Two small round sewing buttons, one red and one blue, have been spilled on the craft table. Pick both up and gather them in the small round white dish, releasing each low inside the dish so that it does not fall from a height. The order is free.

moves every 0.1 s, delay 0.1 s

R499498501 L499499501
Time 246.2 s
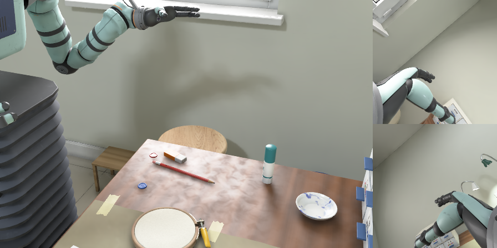C528 R438554363572491569560459431081t513490603i518589604m503590605e322571361 L497559512554485417416497446081t513510603i518411604m503411605e402609564

Lm500501500
Li498500500m500516499
Li496500500m500537488
Li496500500m501547468
Li497500500m502537463
Lm502517472
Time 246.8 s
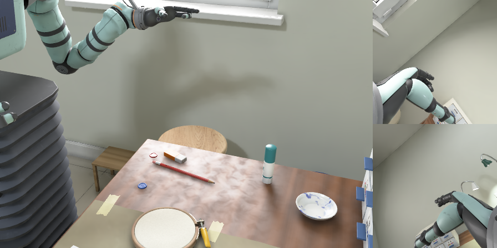C528 R438554363572491569560459431081t513490603i518589604m503590605e322571361 L497559512554486417416497446065t513510603i514411604m504454585e402609564

hold
Lm500502494
Lm500500496
L500498498500501500500
L501496485501506499500
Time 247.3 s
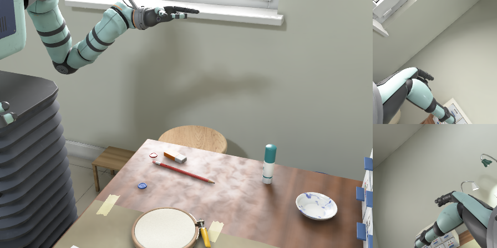C528 R438554363572491569560459431081t513490603i518589604m503590605e322571361 L497559512554486417416496446061t513511603i513411604m505464563e402609564

L502494464503514498500e527495504
L500491444507523498500e543490506
L495490429511530497500e557482508
L489492421515535495500e568470510
L483496423519536494500e574457511
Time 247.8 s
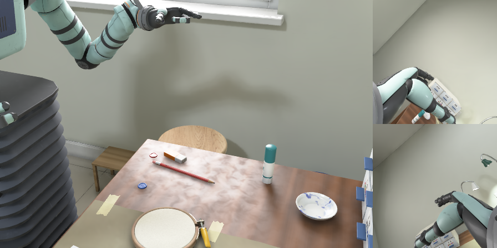C528 R438554363572491569560459431081t513490603i518589604m503590605e322571361 L495556483518495402402505482061t513511603i513411604m505463563e421605565

L482501436523534494500e573444511
L487505454525530494500
L497505473525524494500
L508502491523517494500e542425510
L516496505520510495500e529428510
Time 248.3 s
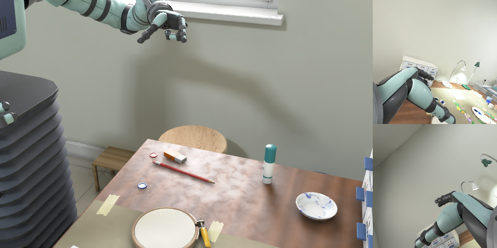C528 R438554363572491569560459431081t513490603i518589604m503590605e322571361 L488559456470533411407512536061t513511603i513411604m505463563e456576568

L521490514516505496500e517438509
L520488516511501497500e508451507
L515488514507500498500e503467505
L509492509504500499500e501482502
L503496504
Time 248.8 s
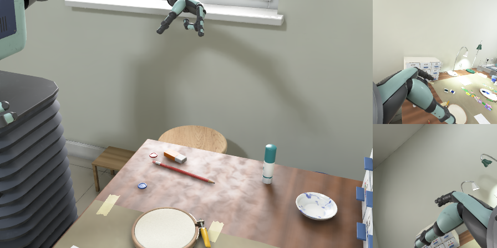C528 R438554363572491569560459431081t513490603i518589604m503590605e322571361 L498556462465557426412507547061t513511603i513411604m505463563e465547573

hold
hold
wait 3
L498498501
L498497501
hold
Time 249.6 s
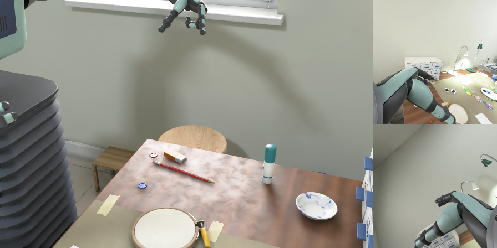C528 R438554363572491569560459431081t513490603i518589604m503590605e322570361 L498556462465558426412507547061t513511603i513411604m505463563e464545573

hold
hold
R500501501 L499501501
R500505501e502504498 L500505501e502507499
R500510501e501507497 L500511500e504513500
R500516500e501512497 L500516500e505519500
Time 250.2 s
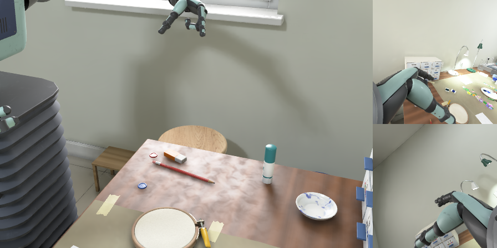C528 R438557363572491569560459431081t513490603i518589604m503590605e322571361 L498558463465558426412506547061t513511603i513411604m505463563e465546573

R500519500500500500500e501515498 L501519501500500501500e505522501
R500523500e501518498 L500524501e505524501
R500525501500500500500e502520499 L499526501e505525501
R499522501e502519499 L499522501e505523501
R499519501500500500500e501517499 L499519500500500500500e506521501
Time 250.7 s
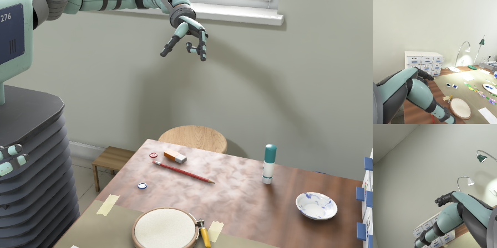C528 R439569363572491568560459431081t513490603i518589604m503590605e322580360 L499570462465557426412505547061t513511603i513411604m505463563e467558574

R499517501e502517498 L499517500e506520500
R499518501e502518499 L499518500e506521501
R499518500e502518499 L500518501e506521501
R500518500e502519499 L499519501e506522501
R500519501e502519499 L499520501e506522501
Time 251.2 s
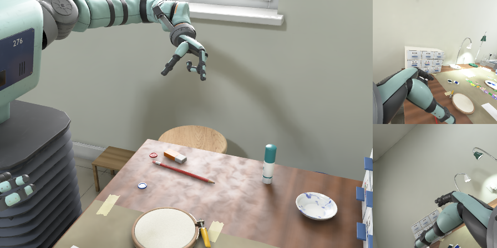C528 R439581362573492568560460431081t513490603i518589604m503590605e322589359 L499583462465558426412505547061t513511603i513411604m505463563e470569575

R499518501500500500500e502519499 L499518501e506521501
R499518501e501519500 L499517500e507521500
R499519501e502519500 L499519500e507521500
R499519501e502519500 L499519501e506521501
R499517501e502519500 L499518501e506521501
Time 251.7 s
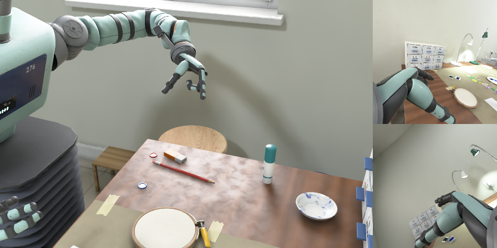C528 R439593363573492568560460431081t513490603i518589604m503590605e322599359 L499595462465558426412505547061t513511603i513411604m505463563e473580576

R499517501e502519500 L499518501e506521500
R499518501e502519500 L499517501e506521500
R498518501e502519501 L498517500e506520500
R498516500e502518501 L498516500e506518500
R498514501e503517501 L498514501e505518501
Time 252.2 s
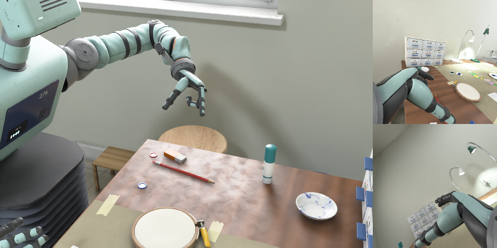C528 R439604363573492568560460431081t513490603i518589604m503590605e322609360 L499605462465558426412505547061t513511603i513411604m505463563e475591577

R498512501500499499500e502516501 L498512501e505518501
R498506501500500498500e502513501 L498507501499500499500e503512500
R498501501500500498500e502507500 L497501501e501506501
R497498502 L497497502e501504500
R498499501 L498499501e502505500
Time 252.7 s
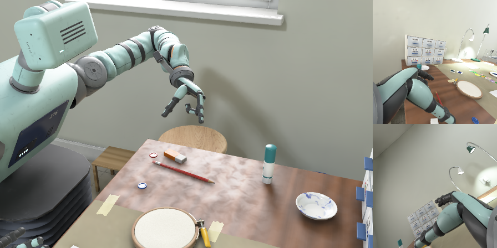C528 R438608363572491569560459431081t513490603i518589604m503590605e322615362 L498609462466558426412507546061t513511603i513411604m505463563e476596578

hold
hold
hold
L498501499501502499500t500495501i500505501
L496502497502503497500t500491500i499510499
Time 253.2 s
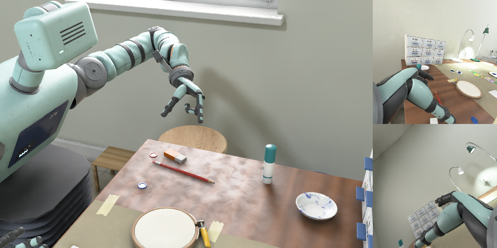C528 R438608363572491569560459431081t513490603i518589604m503590605e322615362 L498609462465558426412507547061t513510603i513411604m505463563e476597578

L495503494503505495500t500489496i500512494
L494505492504507494500t500487489i500514487
L492506490505509493500t500488487i500511488
L490507488506511492500t500489490i500510492
L489508487507512491500t500491496i500505499
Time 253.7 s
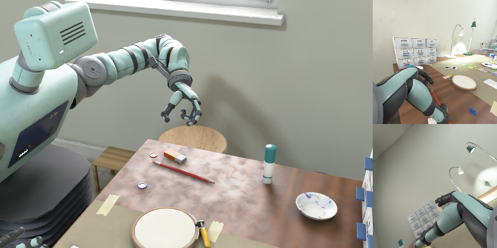C528 R438608363572491569560459431081t513490603i518589604m503590605e322615362 L495612459463565434418512557034t513494596i513431594m505463563e482602573

L488508486507512490500i501506498m500500499
L488508486508512490500t500497499i500502500
L488508486508512490500t501496498i501505498
L488509486507513490500t501488496i502512496m500500498
L488509486507513490500t500499500i500500501m500500501
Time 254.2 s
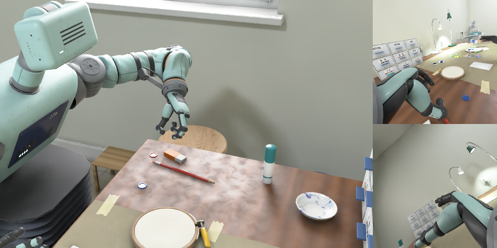C528 R438608363572491569560459431081t513490603i518589604m503590605e322615362 L488618451464582455439516578020t514483590i514439591m505463562e491607561

L488508486507512490500t500496499i500505499m500500499
L488508486507512490500t500505501i499494502m500500501
L488508486507512490500t500503501
L488508486507512490500
L487508487507512490500
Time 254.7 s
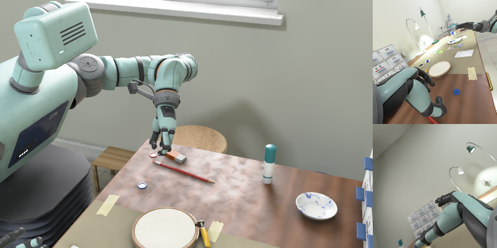C528 R438608363572491569560459431081t513490603i518589604m503590605e322615362 L482624443473593474462514592018t514482590i514440591m505463562e498609547

L487508487507512490500t500501500
L488509487507512490500
L489510488507512490500
L491511490506512490500
L493511493506511491500
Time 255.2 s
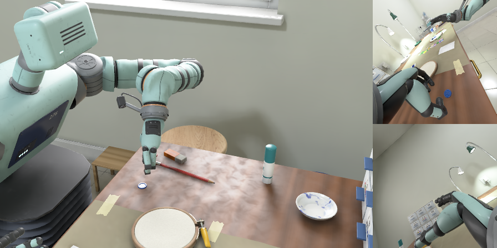C528 R438608363572491569560459431081t513490603i518589604m503590605e322615362 L476630436488599492487506599019t514483590i514439591m505463562e503608532

L494511496505509492500
L495510497504507494500
L498508499503505496500
L499505500502504497500
L499502501
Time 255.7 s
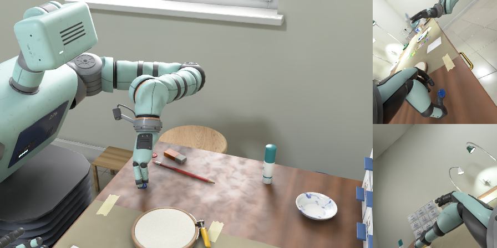C528 R438608363572491569560459431081t513490603i518589604m503590605e322615362 L475636434499600502502498600019t514483590i514439591m505463562e503608524

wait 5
L500499501
hold
hold
L499501501
L499504500
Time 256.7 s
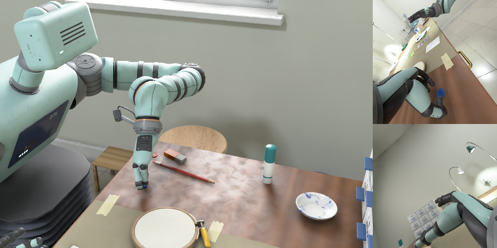C528 R438608363572491569560459431081t513490603i518589604m503590605e322615362 L475637434500600502503498600019t514483590i514439591m505463562e503609523

L499506500
L499505501
L499504501
L499503501
L499501501
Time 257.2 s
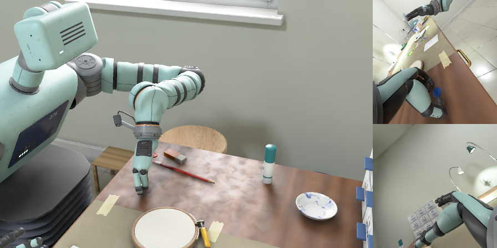C528 R438608363572491569560459431081t513490603i518589604m503590605e322615362 L474641434500600502503498600019t514483590i514439591m505463562e503611523

hold
Lt500497500i500502501
Lt501495500i501504501
hold
Li500504501
Lt500498500i500504501
Li500504501
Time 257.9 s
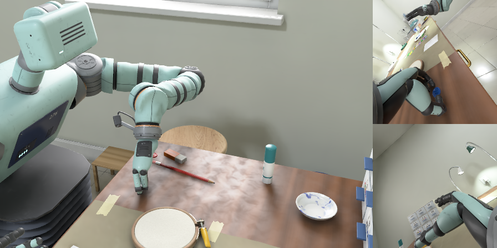C528 R438608363572491569560459431081t513490603i518589604m503590605e322615362 L474641434500600502503498600014t514479590i515442591m505463562e503611523

Lt500498500i500504500
Lt500497500i500505500
Lt500499500i500501500
Lt500499499i500502499
Lt500498499i500503499m500500498
L499498501m500500497
L499496501t501497499i501504499
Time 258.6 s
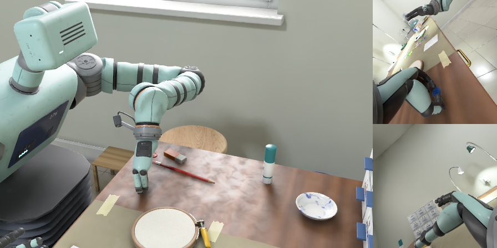C528 R438608363572491569560459431081t513490603i518589604m503590605e322615362 L474641434500600502503498600009t514476590i515446591m505463561e503611523

L500493501t501496499m500500497
L500490501i501505498
L499489501t500494498i501506498m500500497
L499489501
L500492501
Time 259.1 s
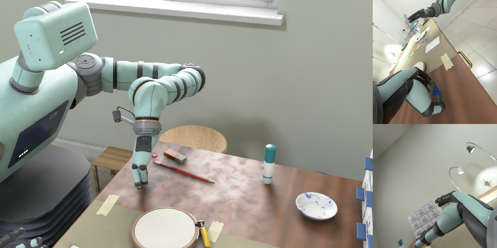C528 R438608363572491569560459431081t513490603i518589604m503590605e322615362 L474637434500600502503498600009t515477591i515447592m505463557e503609523

L500495501m500500498
hold
L499497501
L499498501m500499498
hold
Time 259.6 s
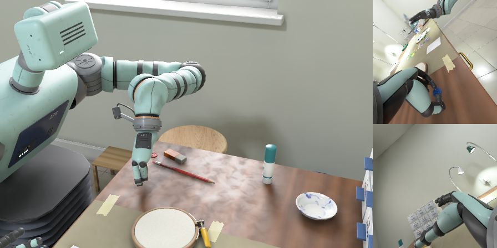C528 R438608363572491569560459431081t513490603i518589604m503590605e322615362 L474635434500600502503498600009t514477591i515447592m505463555e503607523

hold
L502496499500499499500
L506494496499497499500
L509492492499496499500
L512491489498495499500
L516490487498493499500
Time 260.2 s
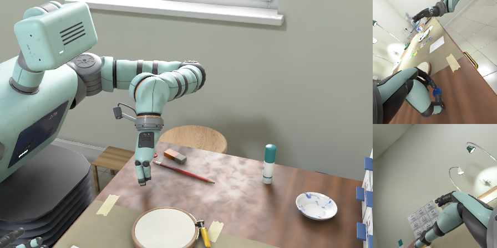C528 R438608363572491569560459431081t513490603i518589604m503590605e322615362 L476634432501600501500499600009t514477591i515447592m505462553e503606521

L521489485497491498500
L524490484497490498500
L526492484497489498500
L527495485496489497500
L527497486496489497500
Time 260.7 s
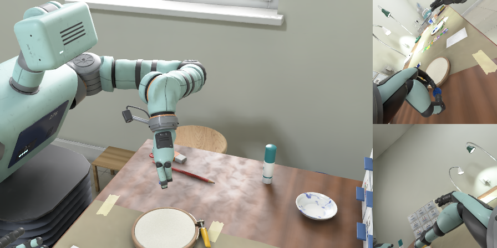C528 R438608363572491569560459431081t513490603i518589604m503590605e322615362 L489629423503600498482503598009t514477591i515447592m505462553e503603516

L527498487497489497500
L526498487497489497500
L525498487496490497500
L525498488496490497500
L525499489497489497500
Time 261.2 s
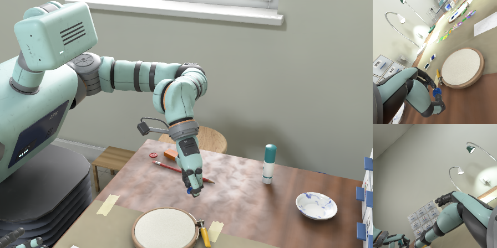C528 R438608363572491569560459431081t513490603i518589604m503590605e322615362 L504629414508599493463510593009t514477591i515447592m505462553e503604510

L526499489497489498500
L527499490497489497500
L528498492496489497500
L528498494496489497500
L529499496496488497500
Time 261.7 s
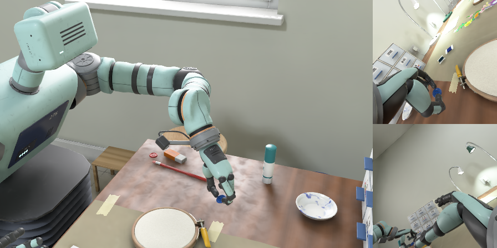C528 R438608363572491569560459431081t513490603i518589604m503590605e322615362 L518629408513599491447515584009t514477591i515447592m505462553e502605504

L529499497497488497500
L530498499497488497500
L529498500496488497500
L529498500496487497500
L530498501496487496500
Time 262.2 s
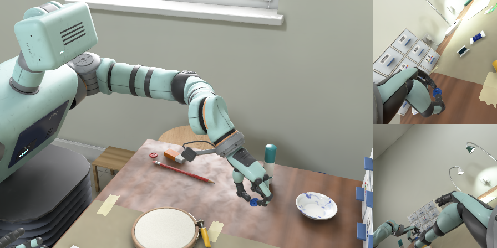C528 R438608363572491569560459431081t513490603i518589604m503590605e322615362 L536629405520597488430523567009t514477591i515447592m505462553e501605499

L530499501497488496500
L529499501497488497500
L529499501497488497500
L529499502497490497500
L529499503497491497500
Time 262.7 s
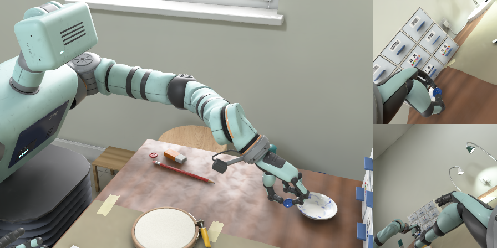C528 R438608363572491569560459431081t513490603i518589604m503590605e322615362 L553629405527595488417529548009t514477591i515447592m505462553e498605491

L528500505497492498500
L525501505498493498500
L520500506498495498500
L516500506499496498500
L512500505t502494497
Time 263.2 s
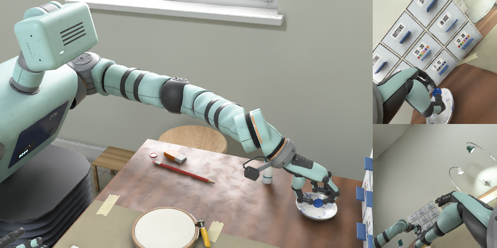C528 R438608363572491569560459431081t513490603i518589604m503590605e322615362 L568630406531594488412533535009t514477591i515447592m505462553e494603483

L508499504499499499500
L503499503499499499500
hold
hold
hold
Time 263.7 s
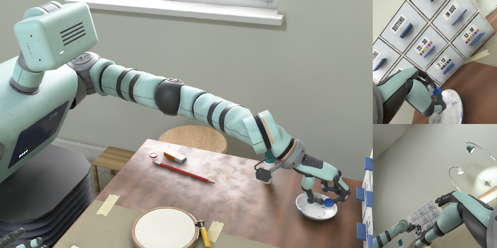C528 R438608363572491569560459431081t513490603i518589604m503590605e322615362 L573630407533594488412535532009t516476591i515447592m505462553e491602478

hold
L498500503
L497502503
L497504503
L497506504
L497507503
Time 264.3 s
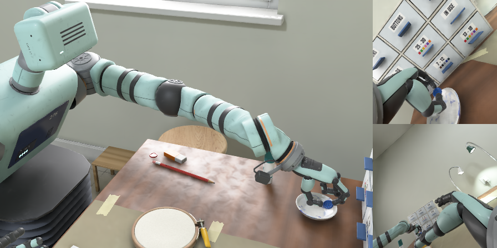C528 R438608363572491569560459431081t513490603i518589604m503590605e322615362 L573632407533594488412535532009t516476591i515447592m505462553e491603479

L497506503
L497504503
L497503503t499496498i500504498
Lt500499499i500502499
Lt500501500i500499500
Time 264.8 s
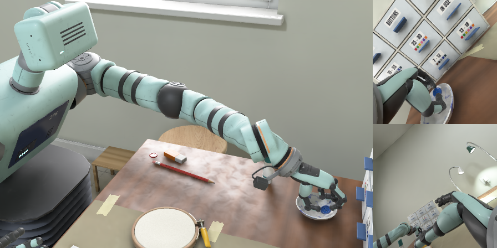C528 R438608363572491569560459431081t513490603i518589604m503590605e322615362 L572635407533594488412535532009t516476591i515447592m505462553e492606480

Lt500502500
Li500498500
Lt500501500i500497500m500501503
Lt499499500i500498500m500500505
Lm500500505
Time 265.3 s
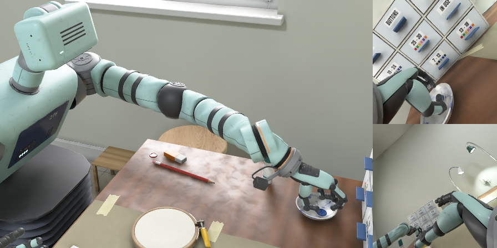C528 R438608363572491569560459431081t513490603i518589604m503590605e322615362 L572636407533594488412535532012t516478591i515445592m505463554e492606480

Lm500500505
Lm500501504
Lt499500500m500501504
hold
hold
L497498503
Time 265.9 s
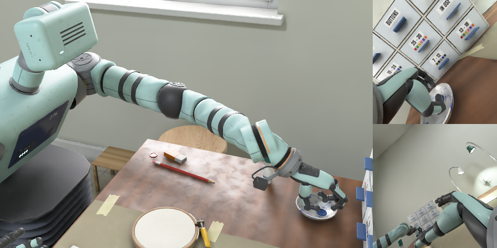C528 R438608363572491569560459431081t513490603i518589604m503590605e322615362 L572636407533594488412535532011t515477591i515444592m505464562e492606480

L496498504
hold
hold
hold
L497494502499500501500
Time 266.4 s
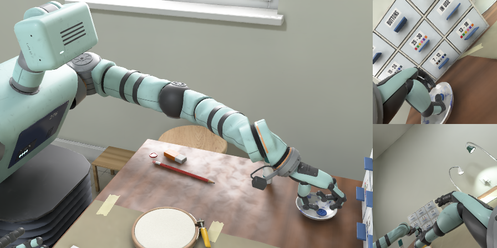C528 R438608363572491569560459431081t513490603i518589604m503590605e322615362 L572636408533594488412535532011t514477591i515444592m505464562e493606482

L496489503498501501500
L493486505496502502500
L489484505494502503500
L483482506492503505500e510498524
L477481508490504506500t500503500i499497500
